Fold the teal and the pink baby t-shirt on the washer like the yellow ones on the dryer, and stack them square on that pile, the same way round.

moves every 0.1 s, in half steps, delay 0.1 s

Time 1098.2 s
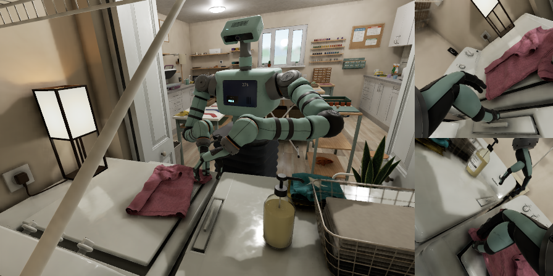C520 R493612438499599486496486401012t513523605i518547605m504549605e469599531 L496589393484599497597517517053t513493604i518428605m504428605e598554410

Rt500506500i500495500m500495500
R500502500498500501500t500506500i500495499m500495500
R500500500498500501500t500506500i500494499m500495500
R500500500t500506500m500495500
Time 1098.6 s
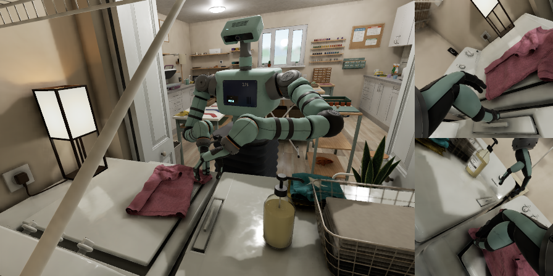C520 R494612438499599485496485401001t513529605i518541605m504543606e469599532 L496589394484599497597517517053t513493604i518428605m504428605e598554410

Rt500507500m500495500
Rt500508498i499496499m500497499
Rt501518494i498490496m501493496
Rt503527489i497485492m501490494
Rt503529487i497482491m501489494
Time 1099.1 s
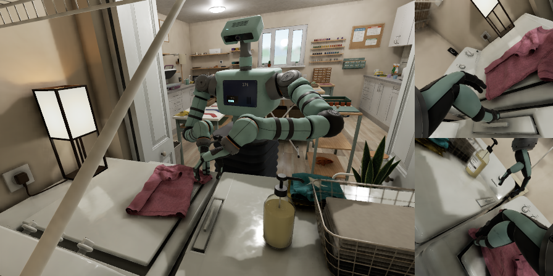C520 R494612438499599485496485401000t512529606i517541605m504541606e469599532 L496589393484599497597517517053t513493604i518428605m504428605e598554410

R498502501
hold
Ri497485492
hold
R499494503
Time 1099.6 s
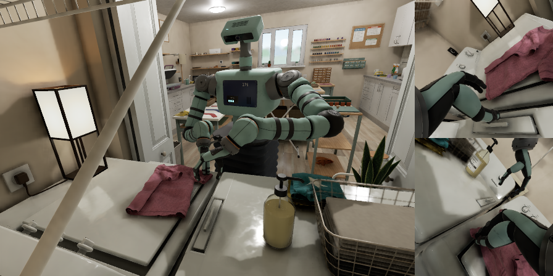C520 R494612438499599485496485401000t511532605i518538604m503540606e469599532 L496589393484599497597517517053t513493604i518428605m504428605e598554410

R495488503
R492480503t504525489i498486493
R491474504t503518493i498490495m502493496
R491470504t503514495i499493497m501494497
